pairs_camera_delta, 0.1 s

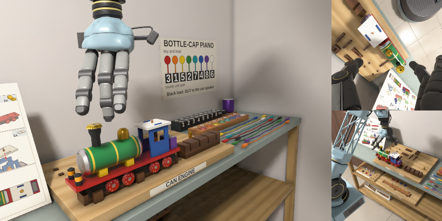R -111 -15 491, 5 98 18, 4 18 -98, 129, tips 0 -78 176, 30 125 157, 0 74 179, -30 125 157. Camera 280, -6 -98 -19

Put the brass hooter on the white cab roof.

position x=+22 y=-2 z=+32 rotation rx=+0.7 ry=+12.3 rz=+2.3 grip=-14 thumb thumb_x=+0 thumb_y=+6 thumb_z=-1 index index_x=+0 index_y=-1 index_z=+0 middle middle_x=+0 middle_y=-10 middle_z=-1 ring ring_x=+0 ring_y=+0 ring_z=+0
